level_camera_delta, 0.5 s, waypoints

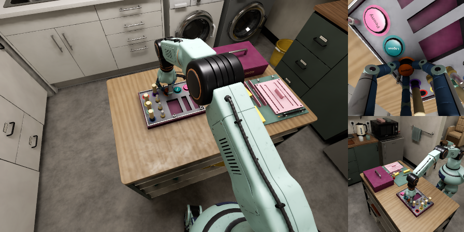R -33 658 560, 0 100 1, -67 0 -74, 30, tips 0 -23 146, 20 11 146, -20 12 146. Base. Head 7 59. Camera 701, 0 85 52, 100 0 0

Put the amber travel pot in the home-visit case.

R500507500500500500486t500504498i496497498m505497498 B500500500
